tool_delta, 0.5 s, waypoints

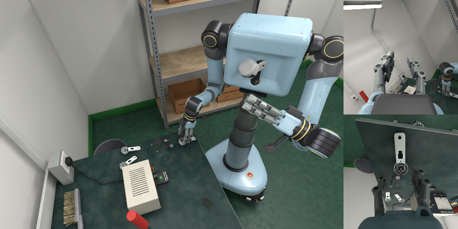R -6 885 711, -28 95 -12, 43 1 -90, 56. L 200 417 461, -81 -30 50, 28 54 79, 35. Camera 942, -5 70 71, 100 8 0

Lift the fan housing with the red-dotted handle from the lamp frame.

R449498473498501484500 L500500500500500500500
